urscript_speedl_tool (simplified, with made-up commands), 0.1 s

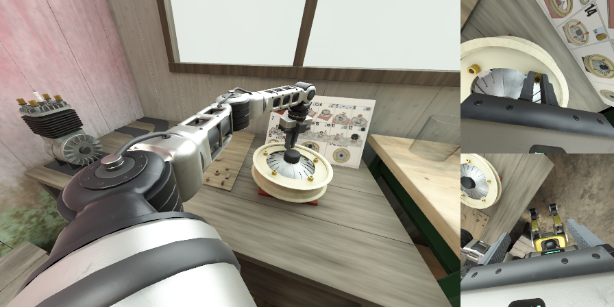R 246 -39 85, 0 100 0, 51 0 -86, 110. L 246 335 547, 0 100 0, 96 0 28, 13. Base. Head 60 35. Camera 449, 0 57 82, 100 0 0

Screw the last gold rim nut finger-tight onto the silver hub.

right: speedl(in_tool([0.000, 0.000, 0.000, 0.00, 0.00, 0.00]), a=5)
right: rq_move(0)
left: speedl(in_tool([0.000, 0.000, 0.000, 0.00, 0.00, 0.00]), a=5)
left: rq_move(255)
set_base([0.000, 0.000, 0.00])
set_head([0.00, 0.00])
